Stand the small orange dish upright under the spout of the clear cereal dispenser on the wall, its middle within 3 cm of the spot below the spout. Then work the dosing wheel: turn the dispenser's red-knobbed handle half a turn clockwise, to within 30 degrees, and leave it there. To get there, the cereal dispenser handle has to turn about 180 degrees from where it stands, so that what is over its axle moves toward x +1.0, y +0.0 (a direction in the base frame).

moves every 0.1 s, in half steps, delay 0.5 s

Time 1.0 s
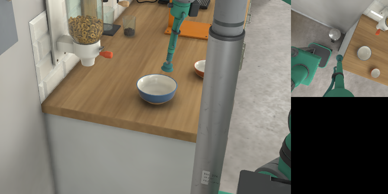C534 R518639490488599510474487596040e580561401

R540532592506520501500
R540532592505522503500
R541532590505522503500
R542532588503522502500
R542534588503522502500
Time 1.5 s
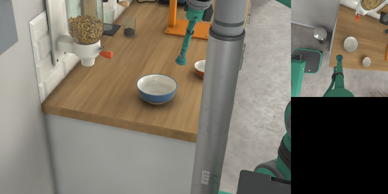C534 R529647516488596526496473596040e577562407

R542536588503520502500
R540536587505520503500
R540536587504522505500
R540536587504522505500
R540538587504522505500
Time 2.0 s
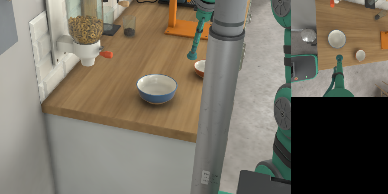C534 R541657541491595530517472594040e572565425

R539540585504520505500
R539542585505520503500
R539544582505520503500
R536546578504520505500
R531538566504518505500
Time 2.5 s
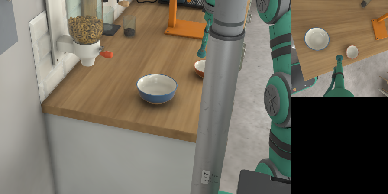C534 R552668566494594533537472588040e571572446

R522528547505512503500
R511514525503506502500
R506504506
R503496499
hold
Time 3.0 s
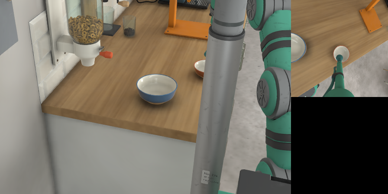C534 R562681589497594535555472579040e572586467

hold
hold
hold
R500494496
hold
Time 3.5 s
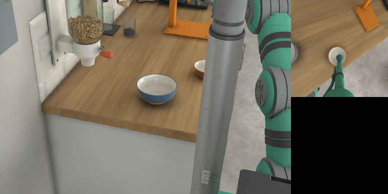C534 R564684594497593536558472576040e573591473

R502496497
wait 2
R500508500496502500500
R500522504488504500500
R499538506481506501500
R499548506475508500500
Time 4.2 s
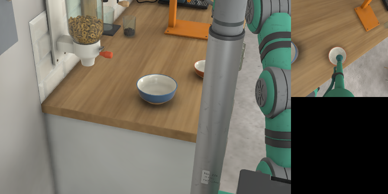C534 R564684594497593537558472576040e573590472

R500548504475508500460
R501542503479506500500
R503534499482506499500
R501534498484506500500
R499536497488504500500
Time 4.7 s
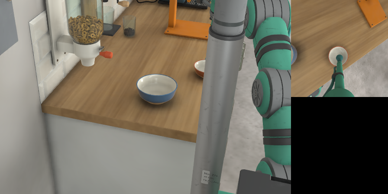C534 R564690595498597526561481577040e573597479

R501534498
R501520498
R500514496
R501514498
hold
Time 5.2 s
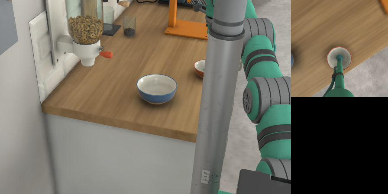C534 R564702596500600507566495575000e571618494

hold
R500504500502500501500
R495494501504500500500
R476474505506500501500
R454456513509500500500
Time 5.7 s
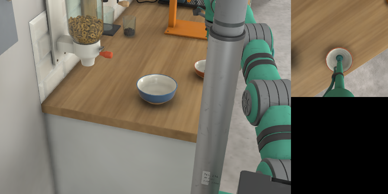C534 R564705596500600506566496575000e571622496

R428454514511500501500
R407468509511500504500
R399478504511502504500
R396486496510502506500
R396492489508500507500
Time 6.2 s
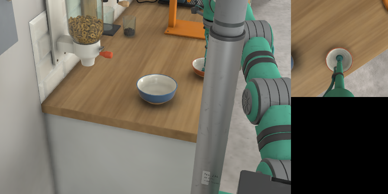C534 R560702597499600509566494575000e570619494

R398492485505500507500
R397498478
R400500473500500504500
R400502469497500505500
R403504463494500503500
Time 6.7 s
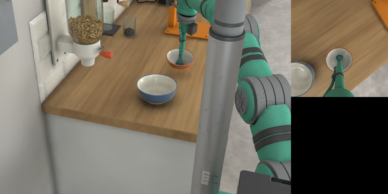C534 R534695597496598519567488573000e559614490

R406508458493500501500
R412514452491500500500
R424522452489500499500
R438530455490502497500
R461534468492502498500
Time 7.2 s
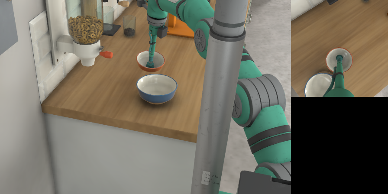C534 R505695590492598519568491573000e547614486

R483532481494500499500
R495524493
R498512499498500499530
R500510500
hold
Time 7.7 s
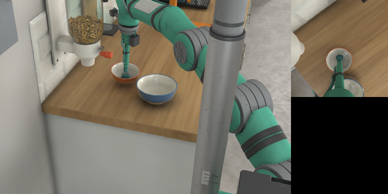C534 R484701577495599511568496573000e535621485

hold
hold
hold
hold
hold
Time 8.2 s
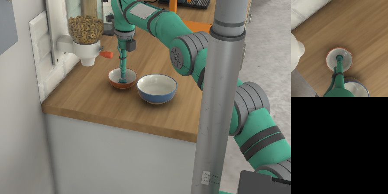C534 R482705575496600508568497573040e533625485

R498496496500500504500
R491492495500500509500
R479488493500498516500
R465488489498498524500
R457488487497498530500
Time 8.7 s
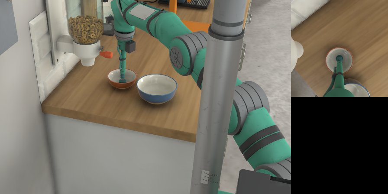C534 R482706576495600508568497573040e533625485

R452490487496498535500
R452490487496498535500
R452492487496498535500
R451494486496498535500
R452492487496498535500
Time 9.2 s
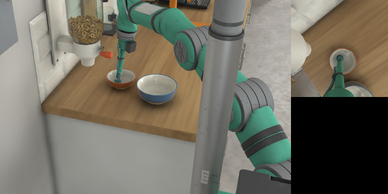C534 R476705574481598507567508574040e535621484

R450492487496498535500
R450492487496498535500
R450494487496498535500
R450494487496498535500
R454494488497500530500
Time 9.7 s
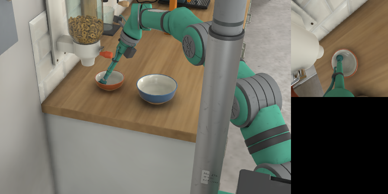C534 R462703571450587503559531574040e540616483

R462496490497500526500
R474496492499498518500
R489498496500500512500
R495494497
R499496497499500502500
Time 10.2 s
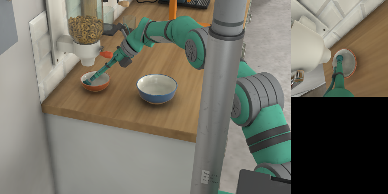C534 R448702568426567499544551574040e542620485

hold
hold
R515488497
R532476497502502501500
R542466494505506507500
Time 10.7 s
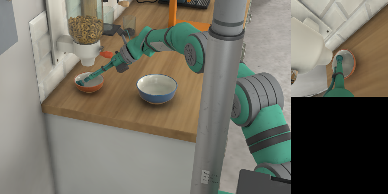C534 R443702567418557498538556573040e542623485

R550464489507508511500
R554460487507510511500
R556454483507510511500
R559452481508510514500
R560446479509512517500
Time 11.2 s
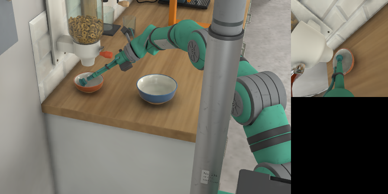C534 R447699567417556500538556573040e544621485

R559438478509512517500
R547434478509510517500
R531440486505508515500
R515454490503506511500
R505470496503504506500
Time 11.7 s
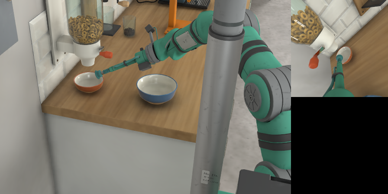C534 R461689563412546512539555574040e554605475

R501484498
hold
hold
hold
R499494493
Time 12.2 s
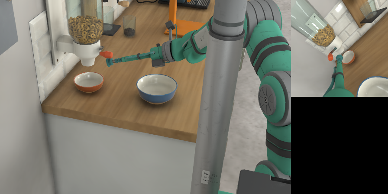C534 R471673559408532524539555574040e562594464

R498490487
R496482484
R495476481
R497472482
R497464485
R499464490
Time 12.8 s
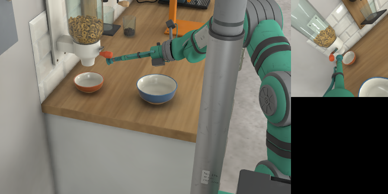C534 R471671558408531524539555574040e562593462

R501462498
R503464506
R506464513
R508470518
R510476522
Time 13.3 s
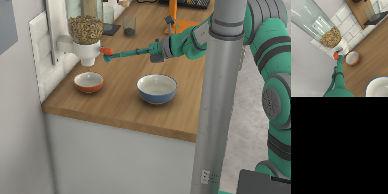C534 R470666554408531525539555574040e563589458

R510478527
R511486529
R512498532
R513502530
R509506528
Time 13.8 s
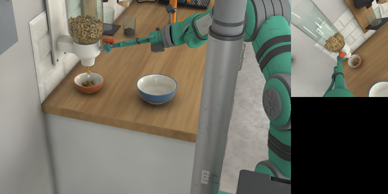C534 R470657557408532524539555574040e563587457

R509512524
R509514517
R506510510
hold
hold
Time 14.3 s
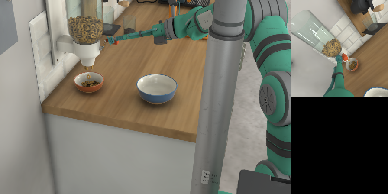C534 R472655564408532524538555574040e564590462

hold
R501500498
hold
R503500499
R503500499
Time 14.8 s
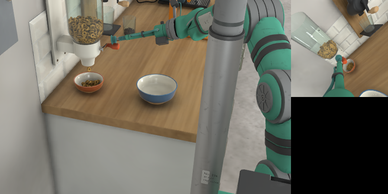C534 R474658570408531524538555574040e564593466

hold
hold
hold
hold
hold
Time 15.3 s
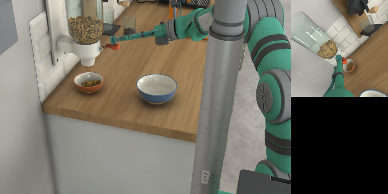C534 R474658570408531524539555574040e564593466

hold
R507496495
R514494492
R526488487499500493500
R536484481500502484500
R544480479499504474500
R548482481498504467500
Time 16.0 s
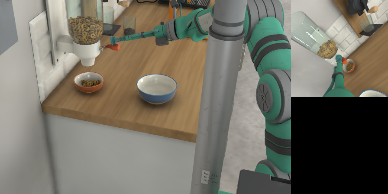C534 R474658570408531524539555574040e564593466

R550480485498504462500
R550482485498506462500
R550480485498506462500
R550480485498506462500
R551480488498506462500
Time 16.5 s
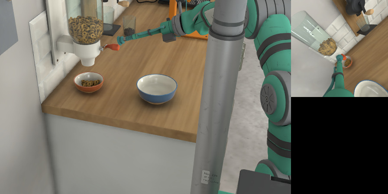C534 R480657567411539525544552573040e566586460

R550482489498506462500
R550482489498504462500
R549484491497504464500
R539486492498504471500
R526490494500504479500
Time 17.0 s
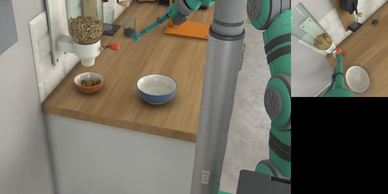C534 R495651562434569529565532569040e568576448

R516494496500502488500
R506496497500500496500
hold
hold
hold
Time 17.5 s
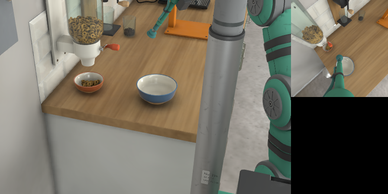C534 R508647560461587531575511566040e566572444

hold
hold
hold
hold
hold
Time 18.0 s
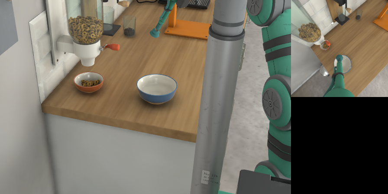C534 R510647559466589531576506565040e565572444

hold
hold
hold
hold
hold
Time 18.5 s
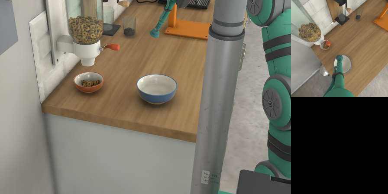C534 R510647559466589531576507565040e565572444

done
